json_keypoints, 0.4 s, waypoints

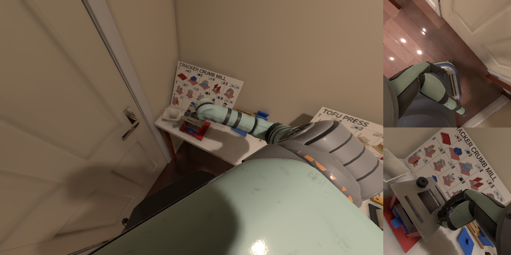R 404 -296 996, 0 1 -100, 75 -66 -1, 17, tips 12 23 104, 18 54 105, 3 53 105. L 160 204 618, 53 -68 -51, 27 -43 86, 81, tips 13 10 103, 18 -89 104, 3 -90 105. Base. Head -29 57. Camera 53 -34 1563, 47 -26 -84, -48 -88 0
{"right": {"points": [404.3, -297.0, 1115.9, 389.6, -283.6, 996.1, 417.7, -308.1, 995.7], "thumb": [11.9, 23.3, 103.9], "index": [18.1, 53.8, 105.1], "middle": [2.8, 52.6, 105.0]}, "left": {"points": [96.4, 285.7, 678.8, 173.8, 182.7, 661.2, 146.8, 226.3, 574.6], "thumb": [12.7, 10.4, 103.3], "index": [17.8, -89.1, 104.2], "middle": [3.4, -89.6, 105.2]}, "base": [0.0, 0.0, 0.000], "head": [-0.499, 0.999]}

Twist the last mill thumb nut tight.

{"right": {"points": [403.9, -296.2, 1116.4, 389.2, -283.2, 996.5, 417.3, -307.7, 996.2], "thumb": [11.6, 22.2, 104.0], "index": [18.0, 55.1, 105.1], "middle": [2.9, 53.6, 105.0]}, "left": {"points": [96.1, 286.1, 679.1, 173.2, 182.7, 661.7, 146.6, 226.4, 575.1], "thumb": [12.7, 10.3, 103.3]}, "base": [0.7, 0.6, 0.001]}
